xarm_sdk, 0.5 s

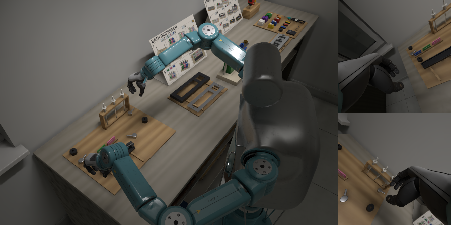R 617 -208 224, 0 0 -100, 92 -39 0, 28, tips 15 26 124, 24 68 125, 6 69 126. L 618 253 223, 0 0 -100, -98 20 0, 27, tips 16 -26 125, 24 -68 125, 6 -68 125. Base. Camera 241 758 1139, 15 -68 -72, -97 -23 1
right.set_servo_cartesian([616.6, -207.9, 223.9, -180.0, 0.1, 66.8])
right.set_gripper_position(244)
right.move_thumb(14.7, 25.6, 123.9)
right.move_index(24.2, 67.7, 125.4)
right.move_middle(6.5, 68.6, 125.6)
left.set_servo_cartesian([618.3, 252.5, 223.1, -179.9, 0.0, -101.6])
left.set_gripper_position(243)
left.move_thumb(15.9, -25.7, 124.5)
left.move_index(23.9, -68.2, 125.1)
left.move_middle(6.1, -68.2, 125.0)
base.move(0.0, 0.0, 0.0)

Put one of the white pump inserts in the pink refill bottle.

right.set_servo_cartesian([616.5, -208.7, 223.9, -180.0, 0.1, 66.8])
right.set_gripper_position(242)
right.move_thumb(13.9, 25.8, 123.9)
right.move_index(24.5, 67.1, 125.4)
right.move_middle(6.4, 68.5, 125.6)
left.set_servo_cartesian([618.0, 251.8, 223.4, -179.9, 0.0, -101.6])
left.set_gripper_position(245)
left.move_thumb(15.7, -25.5, 124.5)
left.move_index(23.9, -67.6, 125.0)
left.move_middle(6.0, -67.7, 125.0)
base.move(17.4, 36.6, 0.5)
